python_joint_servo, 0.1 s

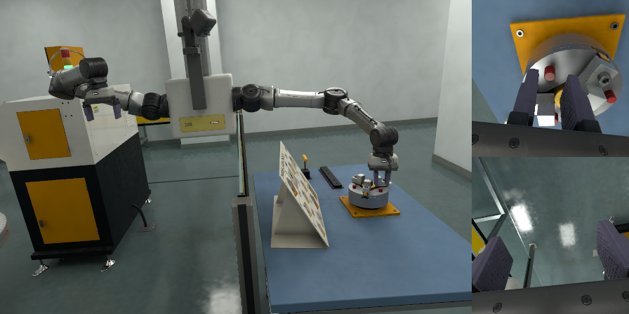R joints 145 66 -119 124 -61 98 -126, 364 -325 463, 0 0 -100, 0 -100 0, 94. L joints 45 84 -62 73 91 -72 -26, 394 699 133, 0 0 -100, -25 -97 0, 27. Torso joints 404. Base. Camera 1522 202 628, -95 -4 -30, -2 100 -9
right.servo_j([2.528, 1.160, -2.072, 2.157, -1.062, 1.708, -2.204])
right.gripper.move(0.094)
left.servo_j([0.784, 1.468, -1.091, 1.283, 1.582, -1.259, -0.453])
left.gripper.move(0.027)
torso.move(0.404)
base.move(0.000, 0.000, 0.000)

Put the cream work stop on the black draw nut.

left.servo_j([0.802, 1.540, -1.061, 1.327, 1.614, -1.318, -0.466])
left.gripper.move(0.040)
